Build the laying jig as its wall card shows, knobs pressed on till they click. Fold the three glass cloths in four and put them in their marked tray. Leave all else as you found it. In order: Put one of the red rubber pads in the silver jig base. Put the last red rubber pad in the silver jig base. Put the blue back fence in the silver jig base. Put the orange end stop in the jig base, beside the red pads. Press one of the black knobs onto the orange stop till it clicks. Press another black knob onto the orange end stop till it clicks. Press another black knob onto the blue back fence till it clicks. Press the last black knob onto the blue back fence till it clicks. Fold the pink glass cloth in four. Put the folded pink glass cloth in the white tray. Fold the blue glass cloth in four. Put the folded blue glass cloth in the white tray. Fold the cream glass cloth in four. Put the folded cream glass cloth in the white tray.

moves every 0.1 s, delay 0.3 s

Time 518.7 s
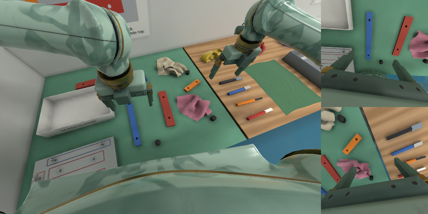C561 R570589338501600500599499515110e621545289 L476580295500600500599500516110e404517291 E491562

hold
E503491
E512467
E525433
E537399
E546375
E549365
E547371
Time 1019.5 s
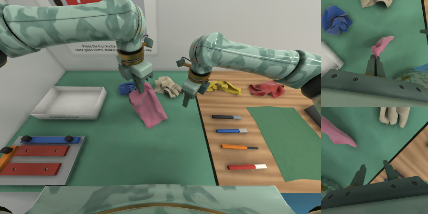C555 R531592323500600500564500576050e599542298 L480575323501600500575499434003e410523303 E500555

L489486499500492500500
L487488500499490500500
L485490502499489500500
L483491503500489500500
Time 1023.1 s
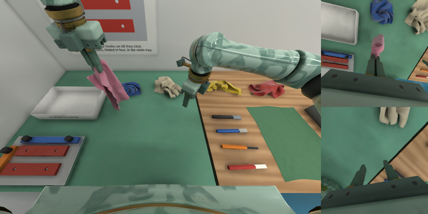C555 R531592323500600500564500576050e599542298 L447557329500600500600500496003e389509286 E500555

L482499506500499501500
L482499505
L482499505500499501500
L482500506501499502500
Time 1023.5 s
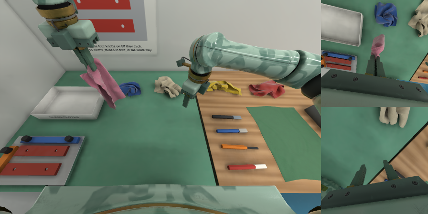C555 R531592323500600500564500576050e599542298 L441557331500600500600500497003e387511284 E500555

L482500506
L482499506
L483499506500499501500
L483499506
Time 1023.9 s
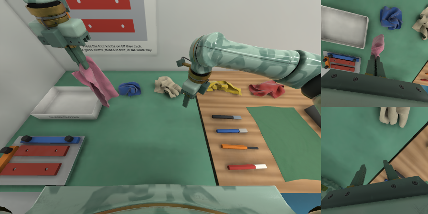C555 R531592323500600500564500576050e599542298 L433557334498600500600502498003e385512282 E500555

L483500505500499502500
L482500505
L482500505
L482501505500500501500
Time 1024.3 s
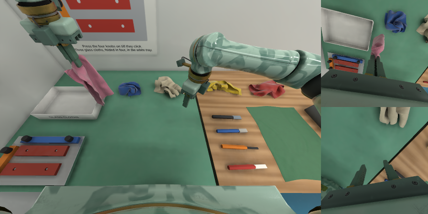C555 R531592323500600500564500576050e599542298 L426557336497600500600503499003e383513280 E500555

L482503505500500502500
L483505504501499503500
L483506503501500503500
L482506503500500503500
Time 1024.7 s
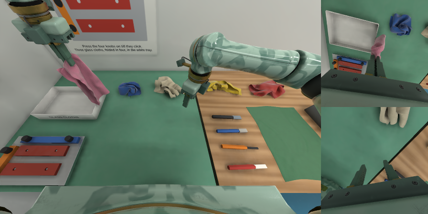C555 R531592323500600500564500576050e599542298 L418558339495600500600505499003e381514279 E500555

L482506503500500503500
L483507503500500504500
L484508502500500504500
L484509502500500503500
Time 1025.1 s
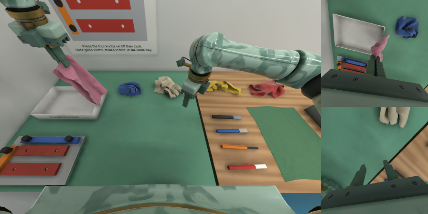C555 R531592323500600500564500576050e599542298 L410560340491600500600509499003e380516278 E500555

L485510502500500502500
L486511501501500502500
L487513500501500502500
L488513499500500502500
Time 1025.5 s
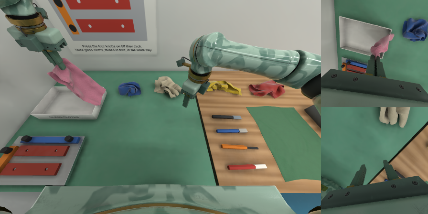C555 R531592323500600500564500576050e599542298 L403564341486599500599514499003e378518278 E500555

L488512500
L487511500500500502500
L485509499501500502500
L483507499501500503500
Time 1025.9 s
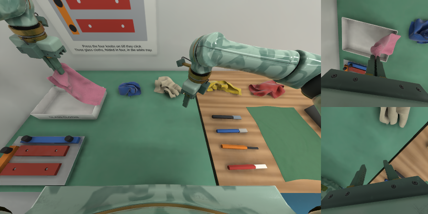C555 R531592323500600500564500576050e599542298 L399569342484599500599516499003e377522276 E500555

L483505500500500503500
L482505500500500503500
L482505499500500503500
L481504499500500503500
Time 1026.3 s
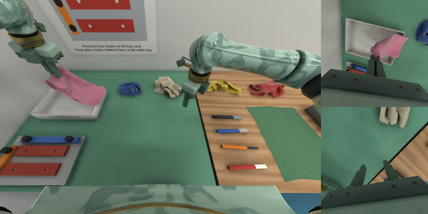C555 R531592323500600500564500576050e599542298 L392573342481598500598519499003e375524275 E500555

L481503499500500503500
L482503500500500503500
L482504500
L481505499500499503500
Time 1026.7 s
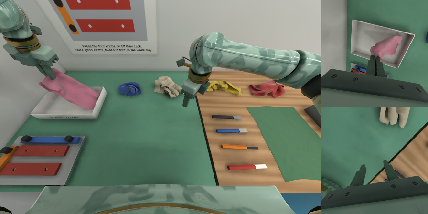C555 R531592323500600500564500576050e599542298 L384576342477597500597523499003e374526273 E500555

L482506499501500503500
L483506500501500503500
L483507500500500503500
L483508500500500503500
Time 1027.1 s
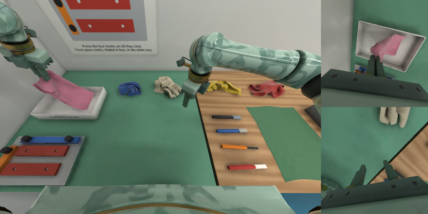C555 R531592323500600500564500576050e599542298 L376578342473596500596527500003e373528272 E500555

L484509499500500504500
L484509499500500504500
L484509500501500503500
L484509500501500503500
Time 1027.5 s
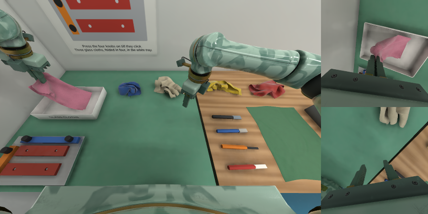C555 R531592323500600500564500576050e599542298 L369581342469595500595531499003e372530271 E500555

L484509499500500503500
L487507499500500503500
L491505499
L495502500
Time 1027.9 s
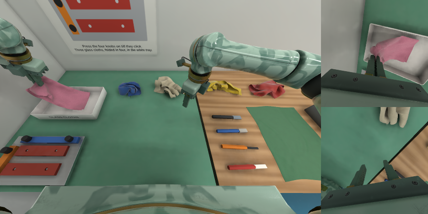C555 R531592323500600500564500576050e599542298 L362585342465594500594535500003e371532270 E500555

hold
hold
hold
hold
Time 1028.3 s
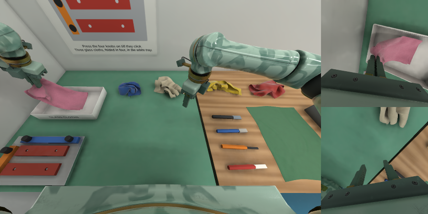C555 R531592323500600500564500576050e599542298 L358587342463593500593537500003e371533270 E500555

L498501499500500501500
L495503499
L492506499500500501500
L491508499500500501500
L489510499
L489509499501500502500
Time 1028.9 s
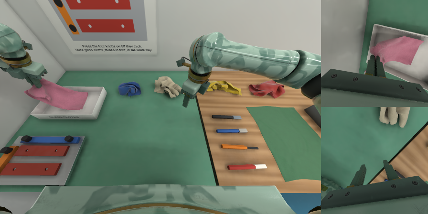C555 R531592323500600500564500576050e599542298 L357588342462593500593538499003e371533270 E500555

L489509499
L489509499
L489509500500500501500
L490509500500500502500
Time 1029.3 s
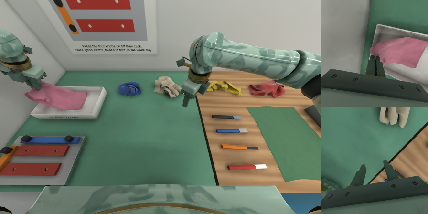C555 R531592323500600500564500576050e599542298 L353592342461592500592539499003e371535269 E500555

L490509499
L490508499500500502500
L491506499
L494504500
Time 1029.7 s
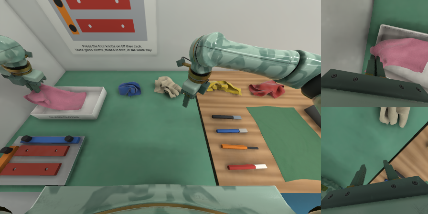C555 R531592323500600500564500576050e599542298 L349596342459591500591541499003e371537270 E500555

L497502500
hold
hold
hold
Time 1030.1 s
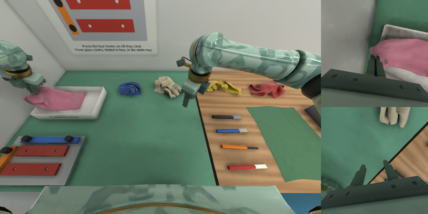C555 R531592323500600500564500576050e599542298 L345599342458591500591542499003e371538270 E500555

hold
L500497499
L499494498
L498490497
L498488497
L498487497
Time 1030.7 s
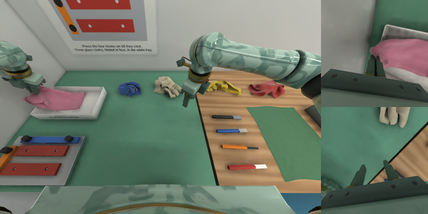C555 R531592323500600500564500576050e599542298 L345599342458591500591542499003e371538270 E500555

L499487497
L499487498
L498487498
L498489497
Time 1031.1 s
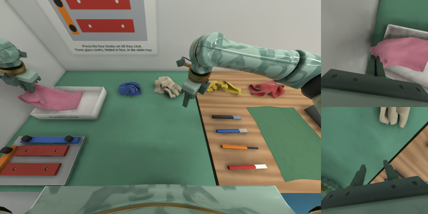C555 R531592323500600500564500576050e599542298 L344594340458591500591542500003e370537268 E500555

L499493497
L499500499
L500506501
L501511502
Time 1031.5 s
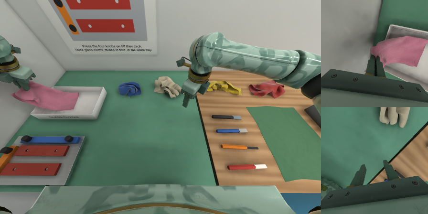C555 R531592323500600500564500576050e599542298 L343589340458591500591542499003e369535267 E500555

L501512502
L501512502
L502512502
L502512502
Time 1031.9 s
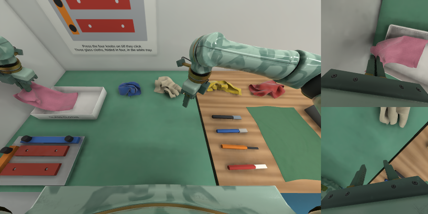C555 R531592323500600500564500576050e599542298 L343593340458591500591542499003e370536268 E500555

L501512502
L502511502
L504511502
L506510502
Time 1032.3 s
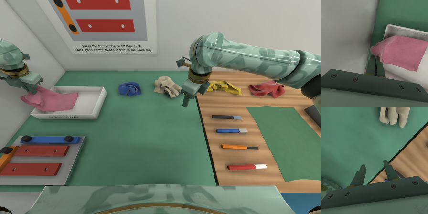C555 R531592323500600500564500576050e599542298 L344598341458591500591542499003e370538269 E500555

L507509503
L506506503
L505504502
L503502500
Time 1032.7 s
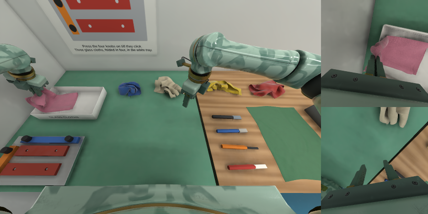C555 R531592323500600500564500576050e599542298 L345603342458591500591542499003e371539271 E500555

hold
hold
hold
hold
